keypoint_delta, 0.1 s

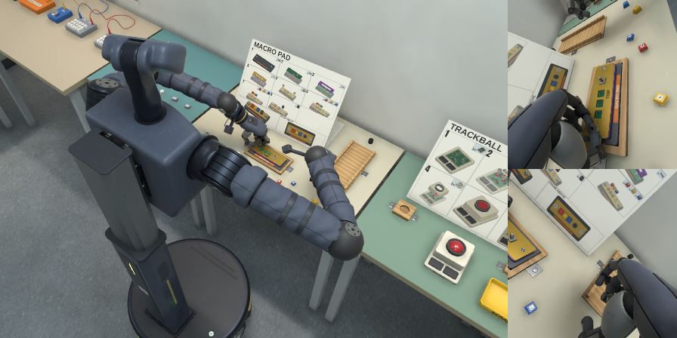R 208 1165 911, 0 100 0, 40 0 92, 32, tips 15 14 108, 16 79 109, 6 43 74, -10 40 66, -21 39 59. L 1 1217 1078, 0 100 1, -100 0 10, 3, tips 21 -33 107, 18 -59 108, 7 -44 67, -9 -40 59, -21 -40 53. Base. Camera 1236, -1 78 62, 100 1 0

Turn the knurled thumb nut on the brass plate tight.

R500500500499500495502500504t500500501i500500500m500500500r500500500l501500500 L500500500506501498496500498t500480487i504518488m500500497r499499498l500499499 B500500500
